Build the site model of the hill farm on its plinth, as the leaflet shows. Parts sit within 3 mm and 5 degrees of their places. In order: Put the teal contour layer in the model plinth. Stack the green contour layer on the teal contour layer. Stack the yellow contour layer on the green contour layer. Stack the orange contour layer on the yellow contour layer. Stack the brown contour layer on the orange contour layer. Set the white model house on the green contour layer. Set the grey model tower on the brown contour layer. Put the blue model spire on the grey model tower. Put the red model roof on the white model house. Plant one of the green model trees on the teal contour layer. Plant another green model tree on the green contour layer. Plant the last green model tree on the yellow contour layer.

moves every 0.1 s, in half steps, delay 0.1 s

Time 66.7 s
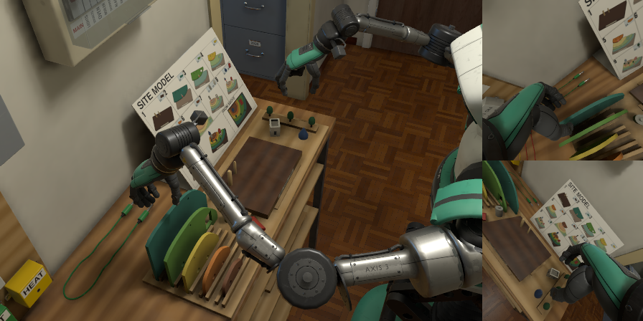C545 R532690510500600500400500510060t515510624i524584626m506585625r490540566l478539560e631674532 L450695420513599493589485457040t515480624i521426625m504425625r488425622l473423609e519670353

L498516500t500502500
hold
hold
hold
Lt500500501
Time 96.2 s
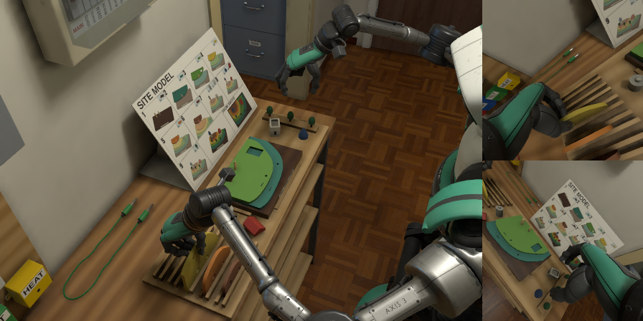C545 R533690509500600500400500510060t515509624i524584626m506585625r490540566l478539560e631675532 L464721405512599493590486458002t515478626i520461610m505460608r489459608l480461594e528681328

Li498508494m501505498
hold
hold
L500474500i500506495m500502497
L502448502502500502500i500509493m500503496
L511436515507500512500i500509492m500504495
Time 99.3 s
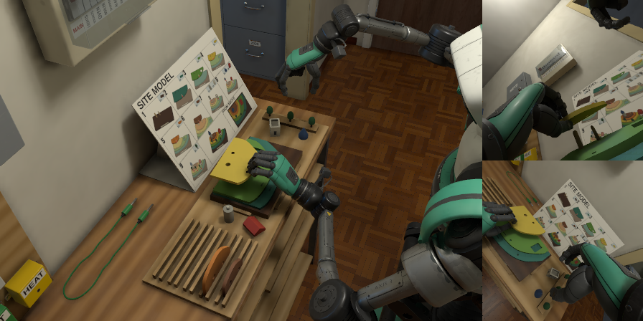C545 R533690510500600500400500510060t515509624i524584626m506585625r490540566l478539560e631674532 L499715465410517541516599495002t515478626i520461610m505460609r490460608l480461594e540714360

L500500500500500500500
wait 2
L502504496500502502500
L502508494498502502500
L502510496498502502500
L504510498
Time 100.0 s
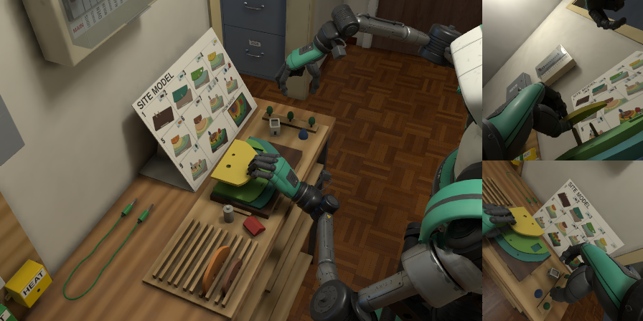C545 R533690510500600500400500510060t515509624i524584626m506585625r490540566l478539560e631674532 L499716464411516542515599494002t515478626i520461610m505460609r490460608l480461594e540715359

L504512498
L502510498
L500508500498502500500
L498510500498502498500
L498510500498500496500
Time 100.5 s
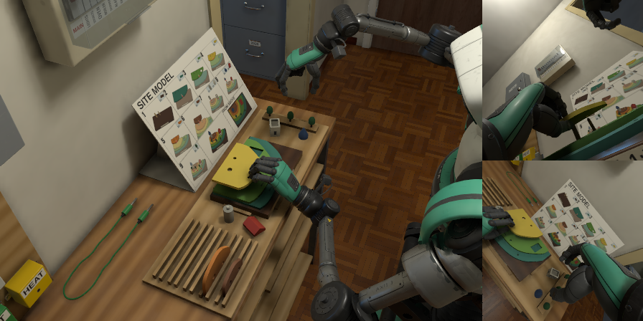C545 R533690510500600500400500510060t515509624i524584626m506585625r490540566l478539560e631674532 L500719464411517543515599493002t515478626i520461610m505460609r490460608l480461594e541715359

L498512500496500494500
L498512502496500492500
L498512502497500490500
hold
L498502500498500498500
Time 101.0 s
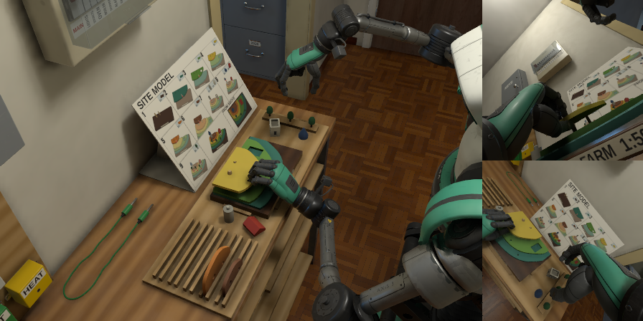C545 R533690509500600500400500510060t515509624i524584626m506585625r490540566l478539560e631674532 L500722465412523542521597491002t515478626i520461610m505461609r490460608l480461594e541716359

hold
L500500500
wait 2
L506500496t501487498i500502498m500501499
L512500493t500499500i500501500m500501500
L518498493t500501500i500499500m500499500r500499500l500499500e498498494
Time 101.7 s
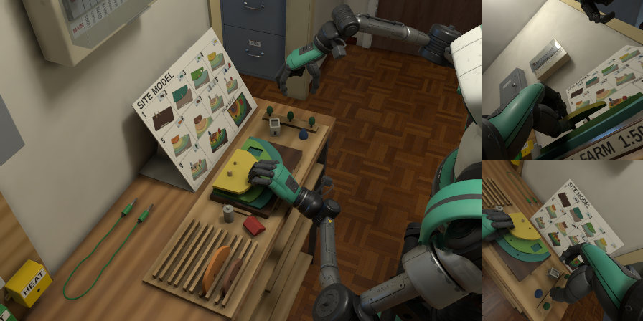C545 R533690510500600500400500510060t515509624i524584626m506585625r490540566l478539560e631674532 L500723464413525542522597490002t515478626i520461611m505460609r490460608l480461594e542716358

L521498491t500502500i500499500m500499500r500498501l499498501
L519498491t500502499i500498500m500498500r500497501l499498501
L519500491t500503500i501496502m500496502r501495502l499497502
L517498491t500504499i502480510m500483509r501486507l496480511
L515496491498500498500t500504499i502476512m499478510r500478510l495475513
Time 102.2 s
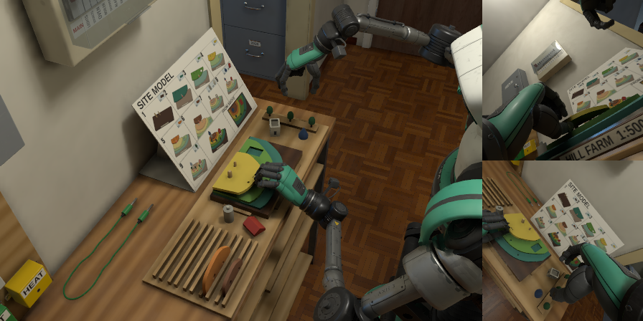C545 R533690509500600500400500510060t515509624i524584626m506585625r490540566l478539560e631674532 L504723462413525542522597490008t515481626i520458611m505458610r490457609l479459595e542716356

L511482487495498490500t500502498i500478509m499479511r500479508
L503468480491498481500t500500499i499485505m499489505r499487505l498486504
L493458474489500473500t500498500i499491503m500491504r498491503l498490501
L484456465486500469500t500498501i500494502m500492503r498492502l498491501e480472457
L476462461484500467500t500498500l499494501e478466455
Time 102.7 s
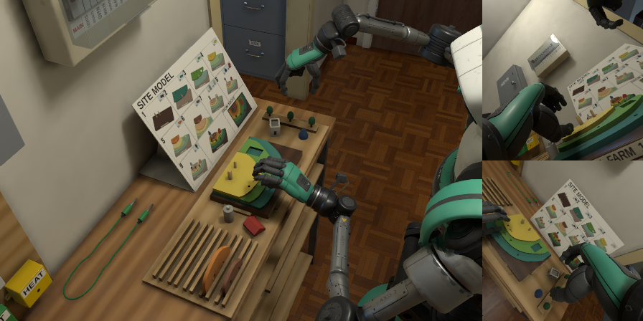C545 R533690510500600500400500510060t515509624i524584626m506585625r490540566l478539560e631674532 L506718458416538540535593485037t515483624i521429625m504433623r490432620l474430609e541715350

L470470458484500467500r499496501e480466457
L466474456486498467500l500498500e482464457
L464476454486498465500
L462478454484500465500
L463482452484500465500
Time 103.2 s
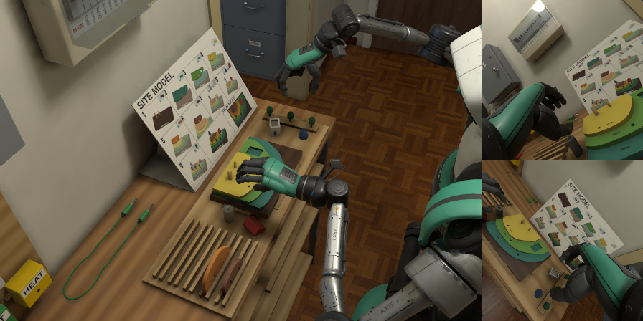C545 R533690510500600500400500510060t515509624i524584626m506585625r490540566l478539560e631674532 L499711446433567532561574473039t515481624i521427625m504426625r488425622l472424609e536705338

L463484450484500467500
L465488450484500467500
L463490448484498465500e490450467
L461492444484498465500
L461496442484500465500
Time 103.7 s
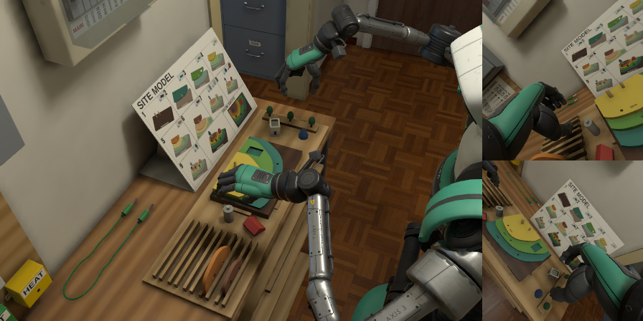C545 R533690509500600500400500510060t515509624i524584626m506585625r490540566l478539560e631674532 L490708432457588520580547463039t515481624i521427625m504426625r488425622l472423609e533693328

L463504440484500465500
L463506438486500465500
L461506436486500465500
L461508436484500465500
L463508438484500467500
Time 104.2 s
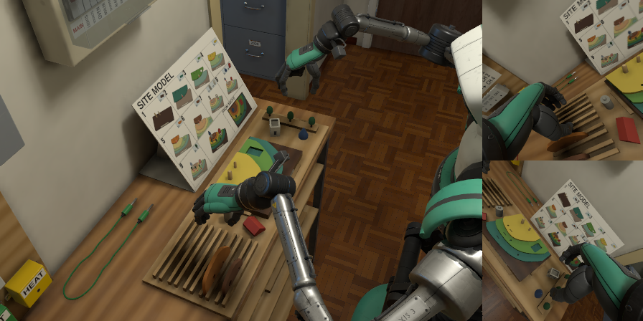C545 R533690509500600500400500510060t515509624i524584626m506585625r490540566l478539560e631674532 L480709415488599507590514459039t515481624i521427625m504426625r488425622l472423609e533684322

L467512444486500469500
L471516450487498473500
L482526469491498483500
L493530488496500494500
L500520498
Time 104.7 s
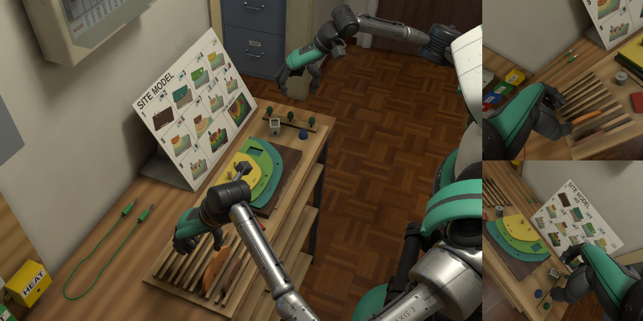C545 R532690509500600500400500510060t515509624i524584626m506585625r490540566l478539560e631674532 L473713401513599495590486459039t515481624i521427625m504426625r488425622l472423609e532682322

hold
L500500500
hold
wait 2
Lt498512500i500506501m499506502r499508501l499511500
Li501513497m500513496r499513497l500512500
